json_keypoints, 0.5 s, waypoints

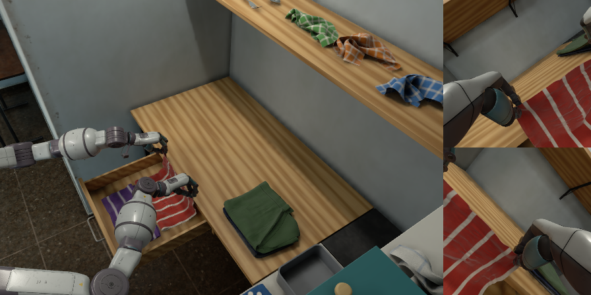R 929 -73 892, 44 -19 -88, 90 11 43, 0, tips 18 53 153, 30 64 155, 7 64 156. L 933 228 900, 44 -6 -90, -89 14 -44, 0, tips 22 -54 151, 31 -69 154, 5 -64 152. Base. Camera 482 -986 2212, 39 59 -71, 85 -53 2
{"right": {"points": [875.7, -50.1, 996.8, 919.8, -73.6, 887.3, 937.8, -71.5, 895.9], "thumb": [17.9, 52.8, 153.2], "index": [29.9, 63.6, 155.2], "middle": [6.9, 64.2, 155.5]}, "left": {"points": [880.4, 235.4, 1007.6, 923.8, 229.9, 895.4, 941.5, 227.1, 904.2], "thumb": [21.6, -54.2, 150.7], "index": [31.3, -68.7, 153.9], "middle": [5.5, -64.4, 151.8]}, "base": [0.0, 0.0, 0.000]}

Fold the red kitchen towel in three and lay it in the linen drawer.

{"right": {"points": [888.7, -49.8, 985.1, 931.9, -73.6, 875.3, 949.9, -71.5, 883.7], "thumb": [24.7, 84.2, 139.4], "index": [28.4, 41.6, 145.4], "middle": [7.1, 51.0, 148.5]}, "left": {"points": [893.3, 235.2, 996.0, 936.2, 229.5, 883.6, 954.0, 226.7, 892.3], "thumb": [24.8, -75.9, 140.6], "index": [29.4, -51.4, 146.6], "middle": [6.1, -60.8, 150.1]}, "base": [0.0, 0.1, 0.000]}
